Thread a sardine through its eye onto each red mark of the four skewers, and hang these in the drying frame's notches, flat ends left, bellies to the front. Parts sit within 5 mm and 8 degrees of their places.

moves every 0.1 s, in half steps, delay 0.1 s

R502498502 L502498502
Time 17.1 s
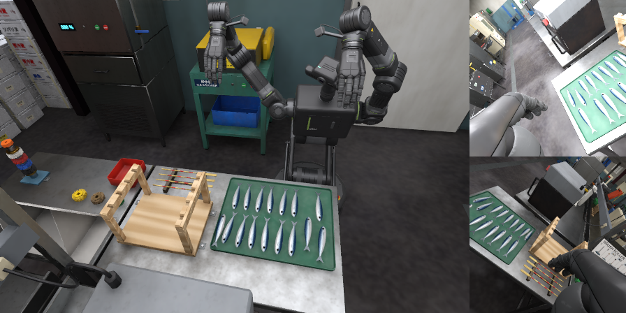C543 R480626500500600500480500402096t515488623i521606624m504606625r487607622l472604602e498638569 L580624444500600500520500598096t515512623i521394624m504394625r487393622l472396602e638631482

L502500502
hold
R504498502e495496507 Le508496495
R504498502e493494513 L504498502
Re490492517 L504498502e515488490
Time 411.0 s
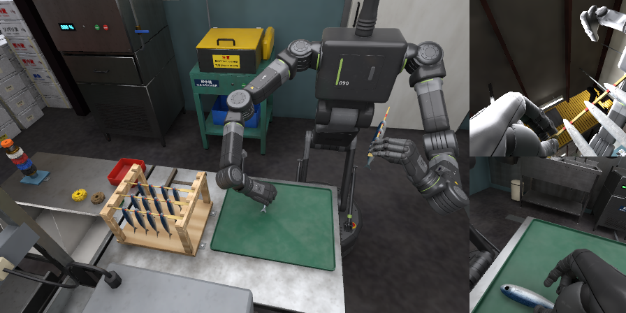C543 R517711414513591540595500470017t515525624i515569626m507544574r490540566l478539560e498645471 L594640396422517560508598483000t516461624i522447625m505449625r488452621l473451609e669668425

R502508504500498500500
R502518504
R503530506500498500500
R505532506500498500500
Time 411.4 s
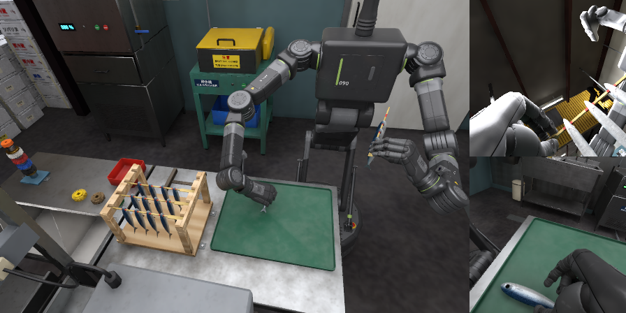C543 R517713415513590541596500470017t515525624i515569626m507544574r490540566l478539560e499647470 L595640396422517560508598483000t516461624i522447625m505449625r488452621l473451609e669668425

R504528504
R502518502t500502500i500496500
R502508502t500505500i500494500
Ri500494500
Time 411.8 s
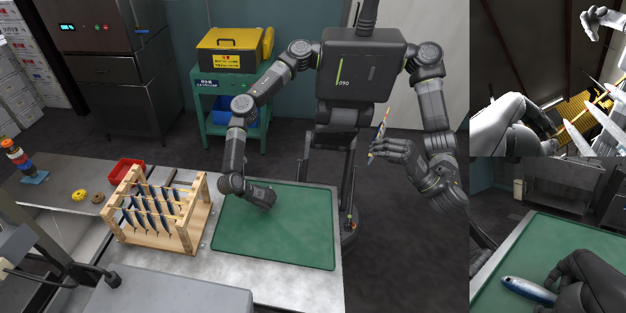C543 R517718415513590541596500471016t516525624i515568626m507544574r490540566l478539560e501649469 L595640396422517560508598483000t516461624i522447625m505449625r488452621l473451609e669668425

R502504504t499505500i500493500
Rt499505500i501493500
Ri501492499
Rt500505498i501492497
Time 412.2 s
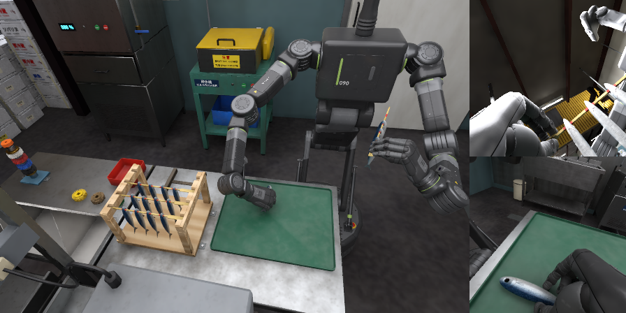C543 R518718414513591540596499471010t516529625i515563627m507544574r490540566l478539560e501649468 L595640396422517560508598483000t516461624i522447625m505449625r488452621l473451609e669668425

Rt500514495i502485494m500500497r500501498l501500498
Rt501522492i504478491r500500497 Lt500477490i498511496m500507496
Rt501523492i504478491m500500497l501500497
Rm500500497r500500497
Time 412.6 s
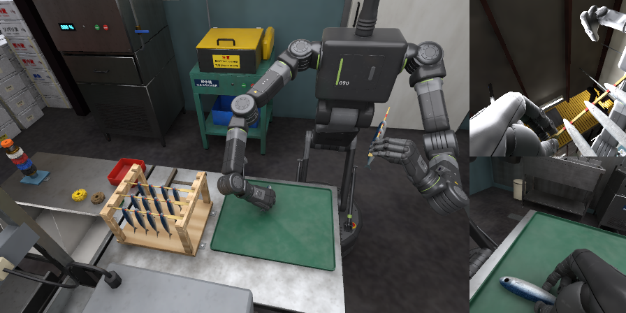C543 R517719415513591541596500471007t516530624i516560625m507544572r490540564l479539558e501649468 L595640396422517560508598483000t516461624i522447626m505450625r488452621l473451609e669668425

R502496504t501521493m500500497r500500497l501500497
R505488506m500500497
R513472509506502499500t502522493m500500497r500500497l500500498
R527458511512506499500t501515495i502485495m500500497l500500498
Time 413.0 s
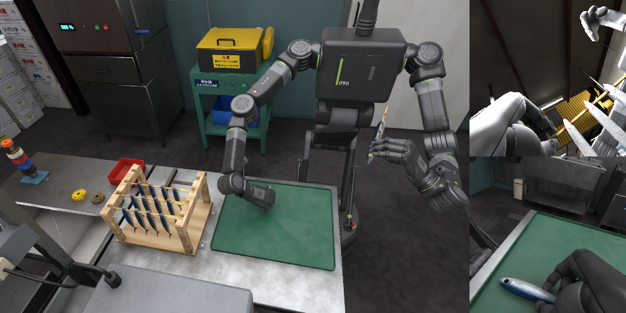C543 R517718415512590541596500471007t516531624i516560625m507544568r490540561l479539555e500648470 L594640396422517560508598483000t516461624i522447626m505450625r488452621l473451609e669668425

R551448521524512497500t500509497i501491497m500500497r500501497l500500498e483480512
R572444530534518496500m500500497l500501498e483484514
R593442538544524495500t501511497i502489497m500500497e485488514
R603444543550528495500t501514497i502487496m500501498r500501499l500501499e487494513
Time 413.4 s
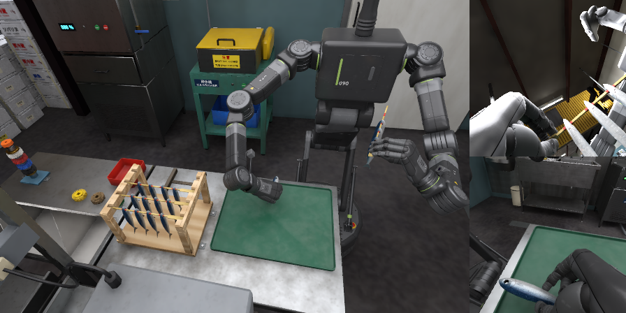C543 R529707420519581555593504463008t515530624i515561625m507544565r490541558l479540552e496645473 L595640396422517560508598483000t516461624i522447626m505450625r488452621l473451609e669668425

R608444549552528494500t502516496i503485495l500501499e489498511
R608444549552528494500t502518494i503482493r499501499e489498513
R608444551554528496500t502520493i503480492r499501499l500501499e491498513
R606444551554526496500t502522492i503478491e493500511
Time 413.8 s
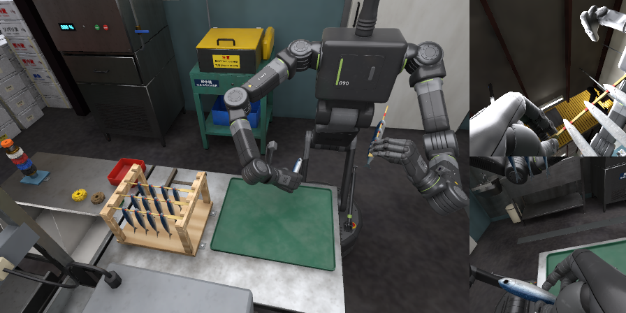C543 R550696429533557575585516450007t516531624i516561625m507545563r490542557l478541551e494644476 L595640396422517560508598483000t516461624i522447626m505450625r488452621l473451609e669668425

R608442551554526496500r500502499e493500511
R606442551554526496500e493500511
R606440551554526496500e493500511
R604440551554526496500e497504508
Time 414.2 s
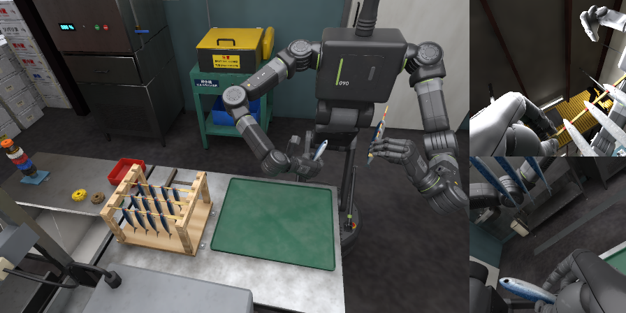C543 R572683439549527583576534445007t516531624i515561625m507545563r490543556l478542551e493644478 L595640396422517560508598483000t516461624i522447626m505450625r488452621l473451609e669668425

R602440553556526496500e497504508
R602438553558526496500e499512510
R600438554558524496500e503528512
R598438552556524494500e507536513
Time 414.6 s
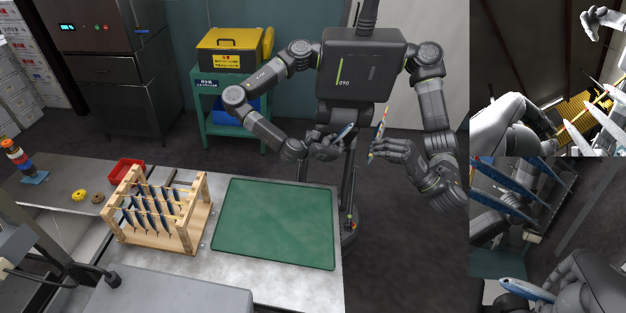C543 R593670449563494578568552449007t516531624i515561625m507545563r490543556l478542551e493646480 L595640396422517560508598483000t516461624i522447626m505450625r488452621l473451609e669668425

R589440545550522495500e511536509
R576444530542518495500e514528498
R558448512532512497500e517518486
R542454495520508498500e516510480
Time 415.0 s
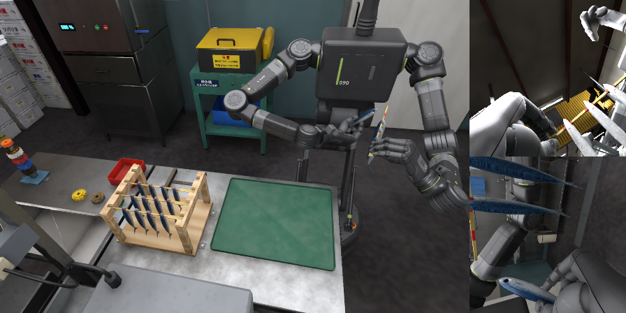C543 R610658456571468563565565460007t516531624i515561625m507545563r490543556l478542551e495652479 L595640396422517560508598483000t516461624i522447626m505450625r488452621l473451609e669668425

R528462483510504499500t502518494i503481493e518510480
R518470478t502511497i502488496m500500499
R510478483t502509498i502490497 Lt501477490r500504498
R507486489t501509498
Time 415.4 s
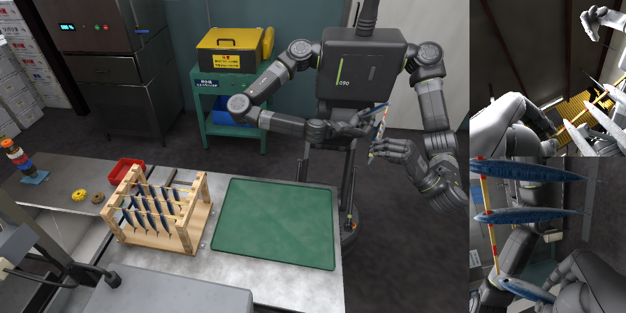C543 R615651452572463559564567463007t516531624i515561625m507545563r490543556l478542551e498652476 L595640396422517560508598483000t516461624i522447626m505450625r488452621l473451609e669668425

hold
Rt500510497
hold
hold
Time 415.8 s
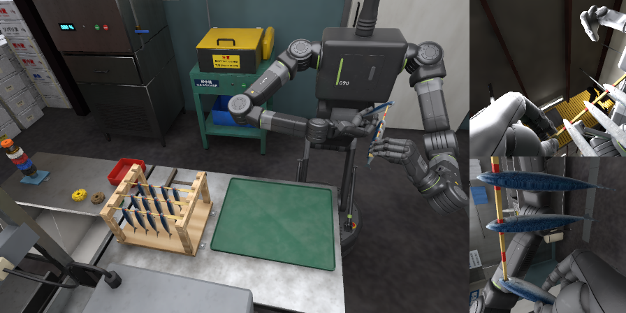C543 R615650451572463559564567463008t516530624i516561626m507545562r490543556l478542551e498652475 L595640396422517560508598483000t516461624i522447626m505450625r487453621l473451609e669668425

hold
R496498500
R490496499
R487498493
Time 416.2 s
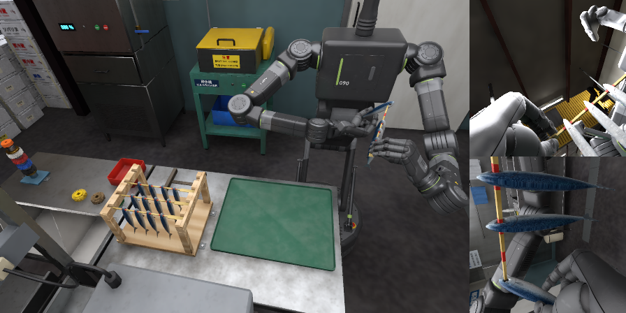C543 R615650451572463559564567463008t516530624i516561626m507545562r490543556l478542551e498652475 L595640396422517560508598483000t516461624i522447626m505450625r487453621l473451609e669668425

R491498491
R493500489
R495500490
R497500494
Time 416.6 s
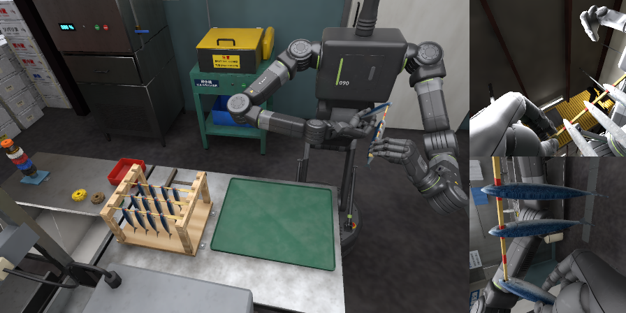C543 R612650449572463559564567463008t516530624i516561626m507545562r490543556l478542551e497652476 L595640396422517560508598483000t516461624i522447626m505450625r487453621l473451609e669668425

hold
hold
hold
R500498498
R495498492
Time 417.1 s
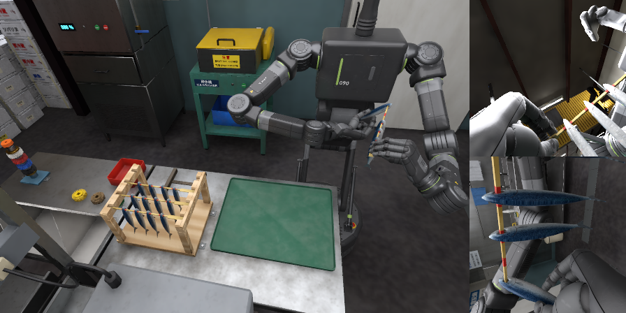C543 R612650448572463559564567463008t516530624i516561626m507545562r490543556l478542551e498652476 L595640396422517560508598483000t516461624i522447626m505450625r487453621l473451609e669668425

R490498485500498500500e504506500
R485500477502498502500e508514499
R483500470502496502500
R478500466502496502500
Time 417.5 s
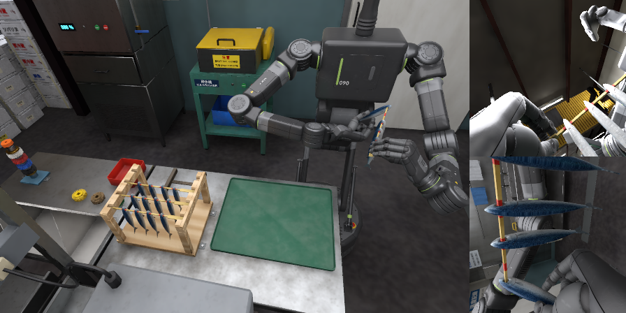C543 R610650444572463559564568464008t516530624i516561626m507545562r490543556l478542551e499654475 L595640396422517560508598483000t516461624i522447626m505450625r487453621l473451609e669668425

R480500466
R483502472502498502500
R488500481
R493498491
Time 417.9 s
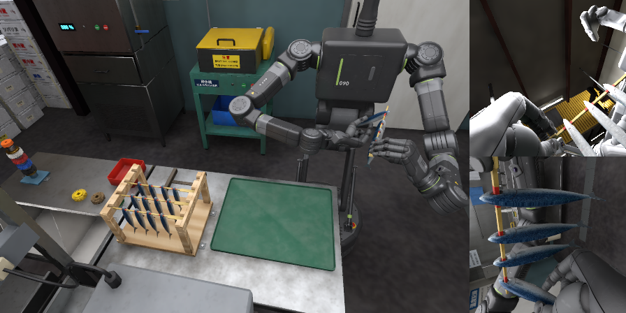C543 R606651438571463560564569466008t516530624i516561626m507545562r490543556l478542551e500653474 L595640396422517560508598483000t516461624i522447626m505450625r487453621l473451609e669668425

R498498496
hold
hold
Rt502511497i501491497
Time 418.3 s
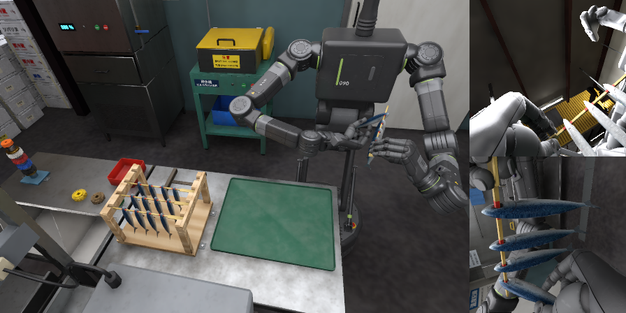C543 R605651436571463560564569466008t516530624i516561626m507545562r490543556l478542551e500653473 L595640396422517560508598483000t516461624i522447626m505450625r487453621l473451609e669668425

hold
Rt501505499i501495499
Rt499500500i501500500
R502502502t499498500i500501500
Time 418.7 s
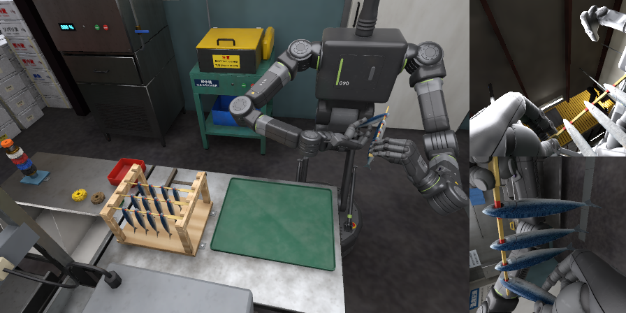C543 R605651436571463560564569466009t517530624i516562626m507545562r490543556l478542551e500653473 L595640396422517560508598483000t516461624i522447626m505450625r487452621l473451609e669668425

R502510502i500501500
R502524502t500498500i499502500
R500540504t500497500i500502500
R500556502t500496500i500506500m500499504r500498504l500499503
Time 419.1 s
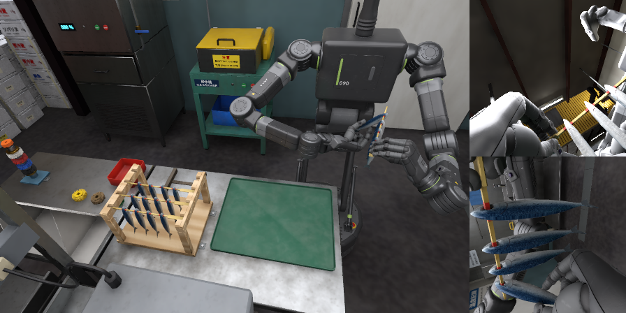C543 R605655437571463560564569466013t516527624i515564626m507545562r490543556l478542551e501656474 L595640396422517560508598483000t516461624i522447626m505450625r487452621l473451609e669668425

R498568500t500498500i500504500r500499503
R488564497502504502500t499499500m500498508r500498507l501498506
R469548491503508506500m499499507r500500504e488502519
R440522480505516512500m499500506r500500504l500500503e467478528
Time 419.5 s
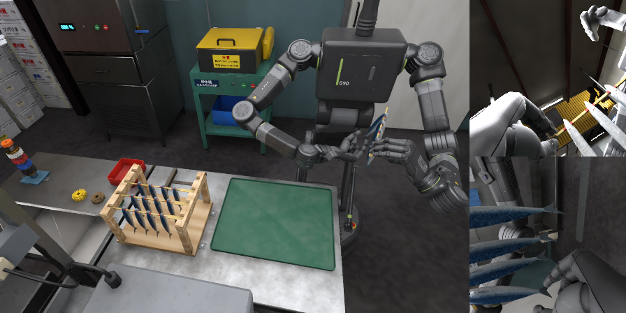C543 R602668435573463558563570466016t515525624i516568626m507543570r490541562l479540556e501660477 L595640396422517560508598483000t516461624i522447626m505450625r487452621l473451609e669668425

R412496471508522515500m499500504r500500502l500500502e450458540
R394476465510528517500m500500502r500500502l500500502e441446553 L500496504
R383462464510532519500m500500502e442438557 L500490504502500502500
R377456463510534519500r500499501e444434562 L502482504503500506500
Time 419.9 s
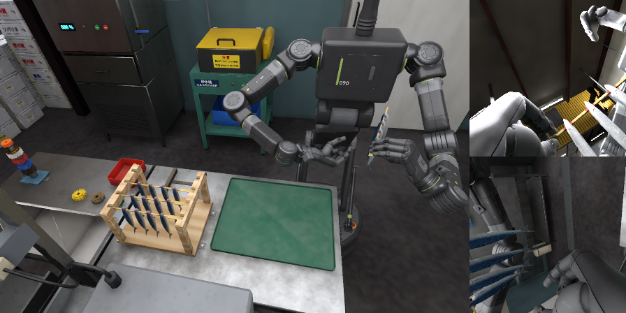C543 R583665428586469541547579460016t515525624i516569626m506543573r490542564l478540559e490650487 L595640396422516560508598483000t516461624i522447626m505450625r487452621l473451609e669668425

R376454465510536519500r500499501 L502474504505500508500
R378452467510536519500 L503460506505500512500
R378454469512538521500r500499501 L503450508508500515500
R378452473510538519500 L505442510508500519500
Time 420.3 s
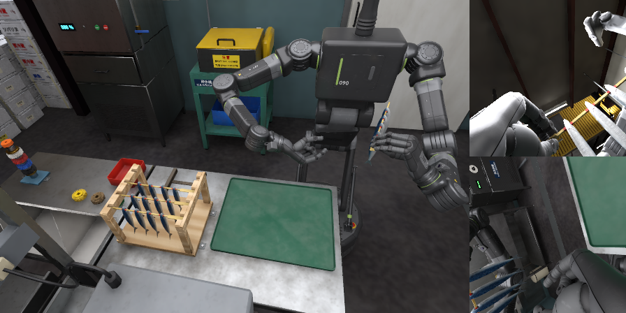C543 R558657421597479516526587458017t515525624i516569626m506543574r490540565l478540559e482638500 L595632397421509561500599487000t516461624i522447626m505450625r487452621l473451609e668669426

R377452475510540519500r500500501 L505438508510500519500
R387456478510538517500 L505436508510500519500
R401460480508534515500 L503436510510500519500e494502501
R424466486505526512500 L505438510510498521500e498500498
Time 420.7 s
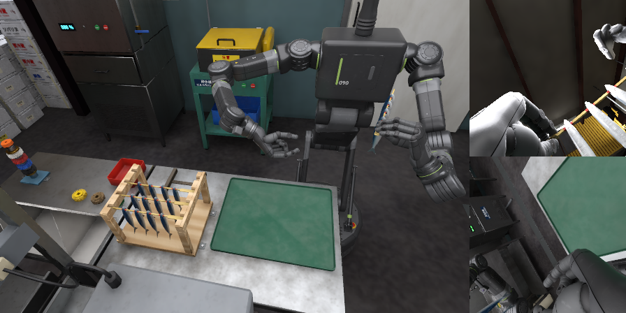C543 R535649415599491489504591460017t515525624i516569626m506543574r490540566l478540559e479629510 L595620398421494561488599493000t516461624i522447626m505450625r487452621l473451609e666669426

R449476491503518508500 L505440508510498521500e498498498
R474486497502510504500 L505446508510500517500t500477490m500506497r502505497e498494496
R490494499 L503454506507500513500e497494494
L503464506505500512500e496496496
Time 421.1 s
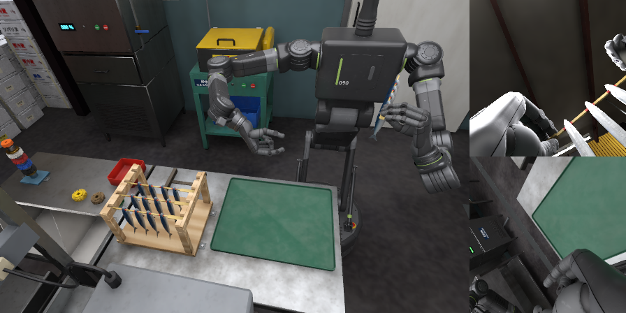C543 R527646414598495480497592462017t515525624i516569626m506543574r490540566l478540559e479627512 L595609399422482560476597499000t516461624i522447626m504450625r488452621l473451609e666668425

L503476506
L502486504502500504500
hold
L504496502
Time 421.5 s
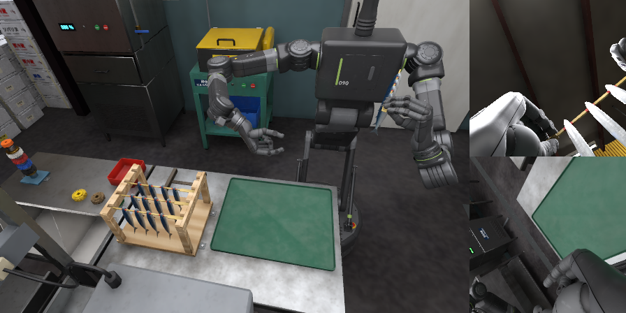C543 R527646414598495480497592462017t515525624i516569626m506543574r490540566l478540559e479627512 L595606400423478560473596500000t516461624i522447626m504450625r488452621l473451609e665668425

hold
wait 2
B500497499
B501491497
B501484494
